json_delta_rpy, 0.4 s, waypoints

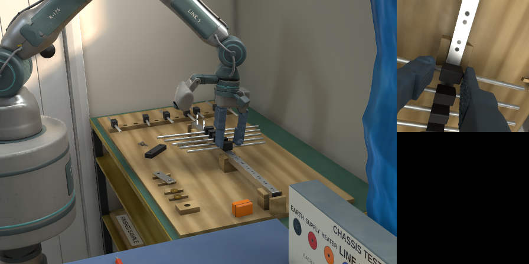R 576 -120 86, -14 -2 -99, -98 -12 14, 37. Base. Camera 177 -1748 707, 19 92 -33, 97 -22 -5

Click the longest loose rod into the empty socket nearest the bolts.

{"arm": {"position": {"x": 1.3, "y": 3.2, "z": 13.3}, "rotation": {"roll": 0.1, "pitch": -0.4, "yaw": -0.2}}, "base": {"forward": 0.1, "left": 0.1, "turn_left": 0.0}}
